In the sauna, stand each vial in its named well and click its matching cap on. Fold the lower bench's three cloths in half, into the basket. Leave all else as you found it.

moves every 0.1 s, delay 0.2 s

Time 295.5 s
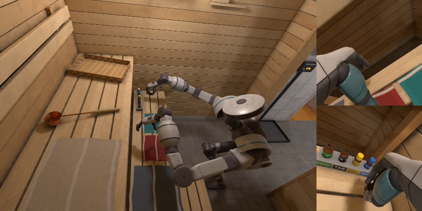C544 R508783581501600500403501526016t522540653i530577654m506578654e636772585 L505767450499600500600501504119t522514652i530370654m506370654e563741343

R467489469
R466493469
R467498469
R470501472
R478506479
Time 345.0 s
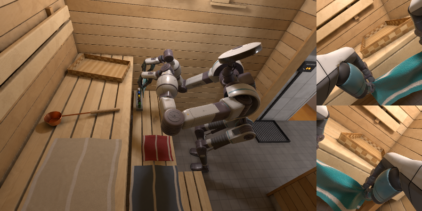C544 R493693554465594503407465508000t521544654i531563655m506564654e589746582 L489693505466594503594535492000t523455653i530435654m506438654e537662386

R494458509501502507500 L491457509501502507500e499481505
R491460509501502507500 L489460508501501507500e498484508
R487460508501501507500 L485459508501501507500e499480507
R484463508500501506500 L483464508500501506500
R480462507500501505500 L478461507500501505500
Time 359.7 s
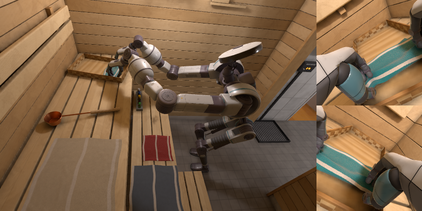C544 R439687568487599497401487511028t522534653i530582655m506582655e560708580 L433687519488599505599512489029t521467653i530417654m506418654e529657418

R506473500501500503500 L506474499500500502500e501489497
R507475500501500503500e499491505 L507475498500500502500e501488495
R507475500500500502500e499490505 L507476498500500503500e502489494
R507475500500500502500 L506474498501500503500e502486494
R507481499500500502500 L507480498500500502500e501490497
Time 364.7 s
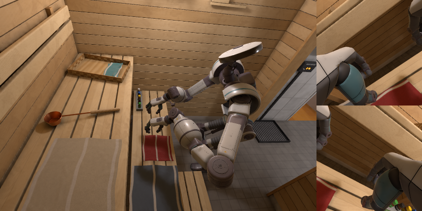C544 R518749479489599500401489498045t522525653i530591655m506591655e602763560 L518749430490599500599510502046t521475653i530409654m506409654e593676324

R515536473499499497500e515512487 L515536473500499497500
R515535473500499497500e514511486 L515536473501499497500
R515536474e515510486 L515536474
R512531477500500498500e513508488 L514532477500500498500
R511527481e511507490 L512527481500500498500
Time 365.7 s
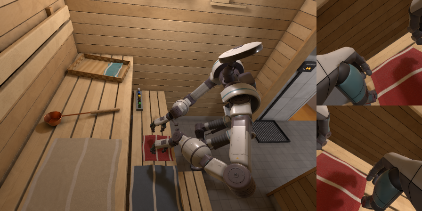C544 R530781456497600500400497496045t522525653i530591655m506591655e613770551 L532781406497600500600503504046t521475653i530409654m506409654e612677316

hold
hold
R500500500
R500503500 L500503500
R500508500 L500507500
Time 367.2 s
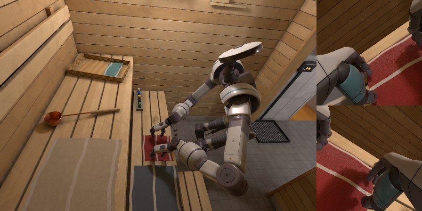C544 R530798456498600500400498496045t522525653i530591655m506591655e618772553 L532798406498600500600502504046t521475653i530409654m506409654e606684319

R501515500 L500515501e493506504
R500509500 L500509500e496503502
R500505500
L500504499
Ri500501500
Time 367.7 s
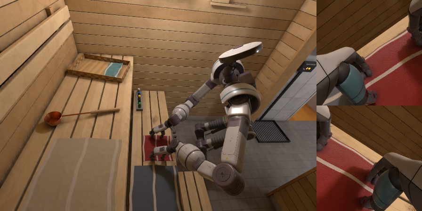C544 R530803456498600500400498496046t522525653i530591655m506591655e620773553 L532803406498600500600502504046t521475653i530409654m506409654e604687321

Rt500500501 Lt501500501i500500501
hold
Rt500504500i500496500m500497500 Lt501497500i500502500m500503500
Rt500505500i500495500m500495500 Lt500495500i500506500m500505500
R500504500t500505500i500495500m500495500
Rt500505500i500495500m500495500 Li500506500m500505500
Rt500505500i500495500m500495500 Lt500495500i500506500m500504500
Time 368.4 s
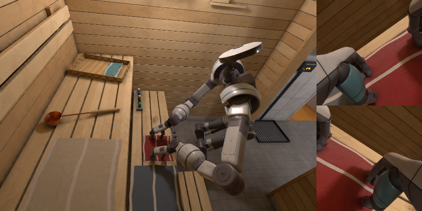C544 R530803456498600500400498496040t521526653i530587655m506587654e620773553 L532803406498600500600502504040t521474653i530413655m506413654e604687321

Rt500506500i500495500m500495500 Lt501495500i500506500m500504501
Ri500495500m500495500 Lt501494500i500506500m500504501
Rt501506500i500494500m500495500 Lt501494500i500507500m500505500
R499505501t501507500i500494500m500495500 Lt500493500i500507500m500506500
Rt501507499i500494499m500495500 Lt500498499i500507499m500506499
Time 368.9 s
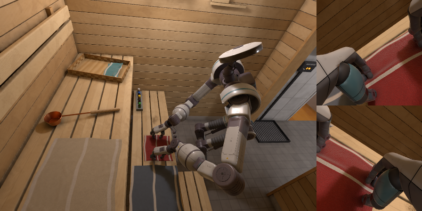C544 R530803456498600500400498496028t521531654i530580655m506580654e620773553 L532803406498600500600502504030t521470654i530421655m506419655e604687321

Rt500503499i500494499m500495500 Li500508499m500506500
Ri500495500m500495500 Li500507500m500505500
Ri500496500m500496500 Lm500505500
Ri500496500m500496500 Li500506500m500505500
Rt500501500i500495500m500496500 Li500502499m500505500
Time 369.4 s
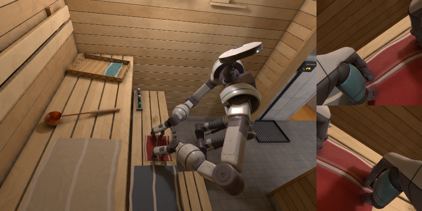C544 R530803456498600500400498496018t521534653i530572655m506572654e620773553 L532803406498600500600502504020t521470653i530430655m506428655e604687321

Ri500495500m500496501 Lm500505500
Ri500494500m500496501 Lm500505500
Ri500494499m500496500 Lm500505500
Ri500493499m500496500 Lm500505500
Rm500496501 Lt501492499i500504499m500501499
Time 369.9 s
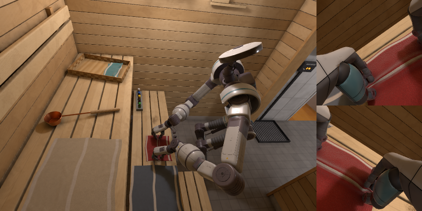C544 R530803456498600500400498496012t521533653i530566655m506565654e620773553 L532803406498600500600502504014t521469653i530433654m506436655e604687321

Rm500496501 Lt501485498i500508498m500502498
Rt501507499i500495498m500500499 Lt502480495i500511496m501504497
Rt501515497i499491496m500498498 Lt501483496
Rt502521495i499487495m500497498 Li499509497m500505499
Rt502520495i499488495m500495498 Lt501487497
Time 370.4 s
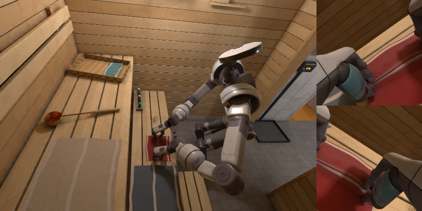C544 R530803456498600500400498496005t521536653i530561654m506562653e620773553 L532804406498600500600502504002t522460652i530437653m506439653e604687321

Lt502486496i499510496m500505498
Rt502518495 Lt502485496i500511496m501506498
Lt502484496
R500503501m501495498 L500503499
R500502501 L501501499i499511496
R500498501 L501497499t501483495
R500492501e496497502 L500492499
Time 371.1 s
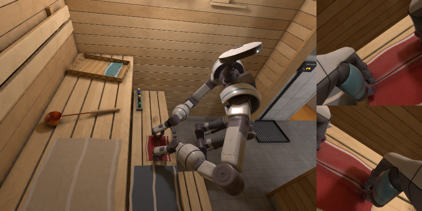C544 R530803455498600500400498496001t522539653i530560654m506561653e620773553 L532803406498600500600502504000t522460653i531438654m506440654e604687321

R500487501 L500487499i498511496
R499485501t502518495i499488495 L500484500t501483495
R500485500 L501485500i498512495
R500485500 L500485500
R500485500m500495498 L499485500
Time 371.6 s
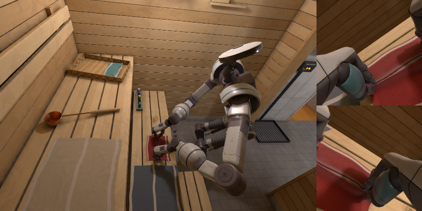C544 R530798456498600500400498497000t522540653i531560654m507560653e618772553 L532798406498600500600502504000t521458652i529439654m506440654e606684319

R500485500 L500484500
R499484500 L500484500
R500485500e492497500 L500485499
R500487500 L500486500
R500489500 L500489500
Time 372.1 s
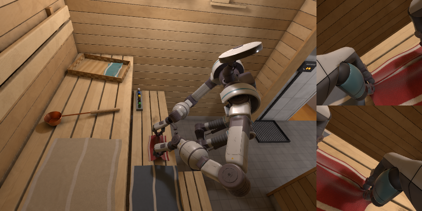C544 R530790456498600500400498496000t522540653i531560654m506559654e615771552 L532790406498600500600502504000t521458652i528439654m506440654e609680318

R500493500 L500492500
hold
hold
hold
hold
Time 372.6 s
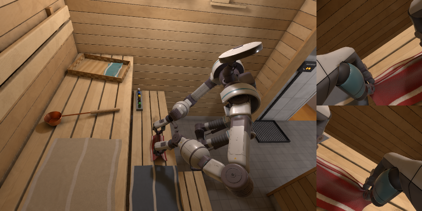C544 R530786456498600500400498496000t522540653i531560654m506559654e614771551 L532786406498600500600502504000t521458652i528439654m506440654e610679317

R500494501 L500495500
R500487501 L500488501
R499478501500500501500 L500478503500500501500
R499472502 L499472504
R497467506500500502500t501518495e486494501 L497467507500500501500
R495465511500500502500e484492504 L494465512500501502500
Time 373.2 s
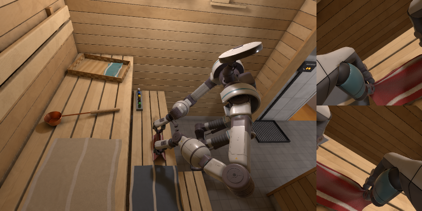C544 R530780456497600500400497496000t522540653i531560654m506559654e612770550 L532780407497600500600503504000t521458652i528439654m506440654e612677316

R490467517500500502500e485491508 L489466518
R487468521500501502500e486491509 L486469522499500502500
R485471524t502518494 L484470525499500502500e475501509
R484471525500500502500 L483471526500501502500e475500509
R484471526500500502500 L483471526500501502500e474500510
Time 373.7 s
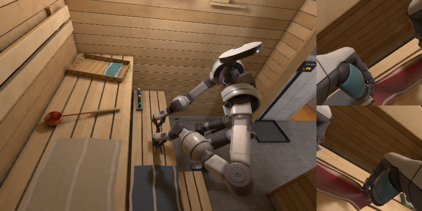C544 R526763464493600500400493497000t521541653i531560654m506560654e604766554 L527763415494600500600506503000t521457652i528439654m506440654e606675318

R484471526500501502500m500495498 L484471526500501502500e474501511
R484471526500501502500 L484471525500500503500
R484471526500501502500 L484471526500500503500
R485471527501501502500 L484472527500501503500
R486472527501501503500 L484472527499501502500
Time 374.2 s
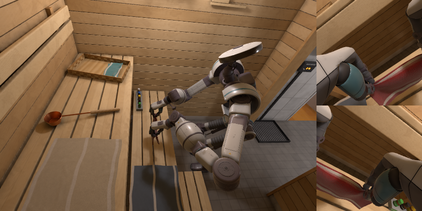C544 R518748477490599499401490498000t521541653i531560654m506559654e598760562 L519748428490599500599510503000t521457652i528439654m506440654e593676324

R487472528500501503500 L485472527499501502500e470497517
R488473529500501503500 L486472529500501503500e469495520
R488472530500501503500 L487473529500501504500
R488473530500501503500 L487474529500501503500
R488473529500501503500e492486519 L487474529500501503500
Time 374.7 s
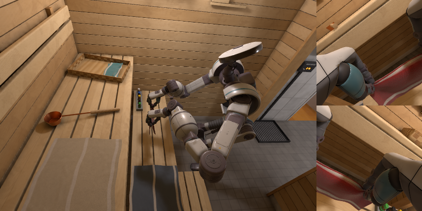C544 R511733491485599500401485499000t521541653i531560654m506559654e593755569 L511733443485599500599515501000t521457652i528439654m506440654e578675333

R489473529500501503500 L487473530500501503500
R489473530501501503500 L487473530500501503500
R489473530500501503500 L487473530500501503500e473491524
R488473530500502503500 L487473530500502504500e474490526
R489473530500501503500 L487473530e475489525
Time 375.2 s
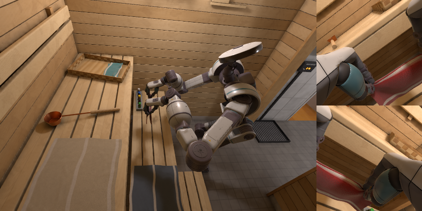C544 R505719507480598501402480501000t521541653i531560654m506560654e590748578 L504719458481598500598519499000t521457652i528439654m506440654e564672345

R489473530500501503500 L487473530500501503500e476490525
R489473530500501503500 L487472529500501503500e477489527
R489473529500501503500 L488473529500501504500e479490526
R489471529501502504500 L488472528500501504500e480488527
R491470528501502504500i498490496 L489471528500502504500e482488526
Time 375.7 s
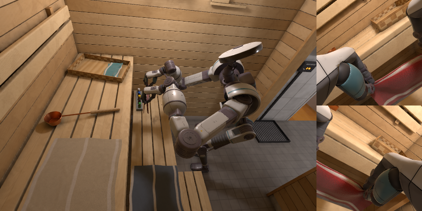C544 R499705522475597501403475503000t521541653i531559654m506560654e587741586 L498705474475597501597525497000t521454652i528441654m506443653e551666359

R493471527500502505500 L490471527500502505500e484487525
R494468526500502506500 L491469526501502506500i501509496m500499499e486487524
R495469525500501506500 L492469525501502507500i501506496m500498499e488487521
R494468525501501507500 L493468525501502507500e489486521
R494467525501502507500i499492497m500501499 L492467525500502507500t502491497i499505497e489483522
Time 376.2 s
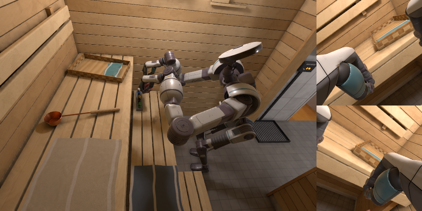C544 R495690536467594502406467506000t520545652i530557653m506556653e585734593 L492690488467595502594533494000t521454652i530441654m506442653e544660371

R495468525500502507500i499495497m500502499 L492468525500501506500t501500500i500501500m500498501
R495468524500502506500i499495497 L492469525501502506500t500505501i500498500m499496501
R493467523501502506500t503511497i499497498m500502500 L490466523501502507500i500499500
R492466520501502507500t502503499i500503500m500503501 L490467520500502507500e494483517
R491466517501501507500t501498500i501506501m500504502 L489465517501501507500t501495499i500504499m500502500e495483517
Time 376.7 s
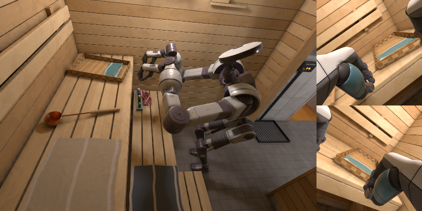C544 R492673549457590504410457508000t520545652i529557653m506559652e583726599 L488673501457590504590543492000t521455652i530438654m506438653e538652383

R489464515500501506500i501506501 L488465515501501506500t500502501i500498501m500499501e496484515
R487464513500501506500i501506501 L486464513501501506500t500499501i500498501e497484513
R486464510501501506500i501506501 L484464510501501506500t500499502e499483511
R487466508501500506500t502503499i501504500 L486466508501500506500t500497501e499485510
R489472507501500504500t502510497i500499498m500498498 L488473506501500504500t500495500e499490508
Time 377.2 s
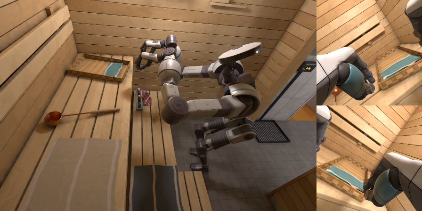C544 R486654557448585506416447510000t520542652i530558653m506563654e578716601 L481654509448585506585553490000t521456653i530436654m506436654e537643390

R491479506500500503500t503515496i500496497m500496498 L491479505500500503500t500494500e500490505
R493485504500500503500t502507498i500499498m500498499 L493484504500501503500t501493498i500504499m500502499
R496494501t501497501i500503500m500502501 Lt501487495i499509496m501504498
R499496500t500493503i500505502m500504502 Lt501490496i499507497
Rt500497502 Lt501496499i500503499m500500501
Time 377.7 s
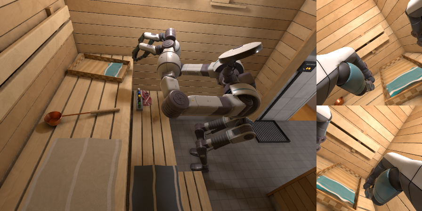C544 R481643560443582506419442509000t521548651i531561653m506561653e574711601 L475643512443582506581558490000t521450653i530436655m506437654e537639393

R501501500t500498501i500510501m500510501 L501501500500500500500t501499500i500501500m500498501
R503507500500500499500t500497500i500513500m500512500 L503505499500500499500t500507501i501493501m499490502
R506514499500500498500t500493500i500515500m500513500 L506512498500500498500t500520501i500480501m500483501
R509522498500500497500t501490500i500512500m500512500 L509519496500500497500t501522500i500477501m500472501
R512529498500500497500t501489501i499509500m500511501 L512525494499500496500t500521500i500478500m500480500
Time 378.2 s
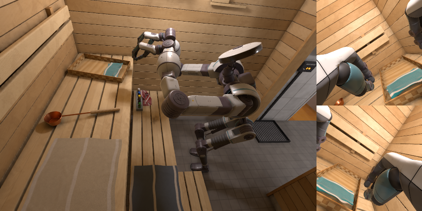C544 R482644560443582506419443509011t520542653i531574655m506573654e575712601 L476644512443582506581557490000t521453653i530432655m506432655e537640392

R516535498499500496500t501489500i499509499m500511500 L516531493499500495500i500488499m500487500e501511492
R518539498499500496500t500489500i499510500m500511500 L518534493499500494500t500506500m500495499e501511491
R518541497500500495500 L518536493500500494500e502513491
R518542497500500495500 L518536493500499494500
R517541497499501494500 L517535493499499494500
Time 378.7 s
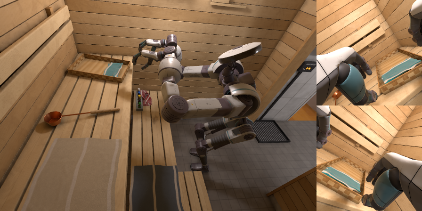C544 R489661559448585506416447509044t521526653i530591654m506591654e584724603 L484658508450586506586551490049t521477653i530407655m506407655e537647388

R517542497499501494500 L516537493499500494500
R517541497499502494500 L514537493499503494500e504515487
R517542496499502494500 L513538493499505494500
R516541495499502493500 L512538493499506495500
R516542496500502493500 L511539493499506495500
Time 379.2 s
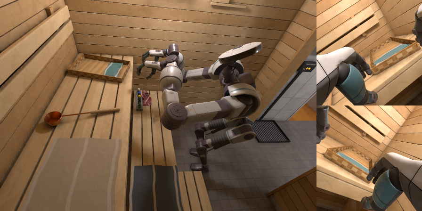C544 R498682557456590505411455512049t521523653i529593655m506593654e597736604 L492677505458591506590542488050t521477653i530407655m506406654e538655383

R515542497500502493500 L510539493499506495500e507519485
R516542497499503493500 L510539493499506495500e508516484
R516541496499503494500 L511539494499507494500e508516486
R516540496499502494500e526515501 L510538494499507495500e508517485
R517542496499502493500 L511540494499506495500e508517487
